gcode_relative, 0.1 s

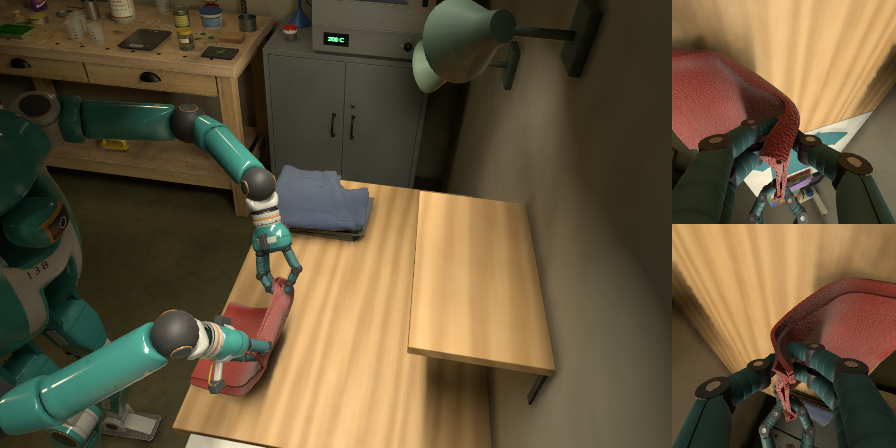R 628 -94 955, 34 49 -80, -92 0 -39, 2, tips 0 -9 143, 12 9 146, -12 11 146. L 631 74 950, 33 -48 -81, 93 0 38, 4, tips 0 10 144, 12 -12 147, -12 -10 146. Base. Camera 865 -614 1783, -13 74 -66, 98 20 3

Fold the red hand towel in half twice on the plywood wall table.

T1 G91 G1 X1.6 Y0.3 Z-0.3 A0.0 B0.0 C0.0 S0.0
T2 G91 G1 X1.0 Y0.2 Z-0.8 A0.0 B0.0 C0.0 S0.0
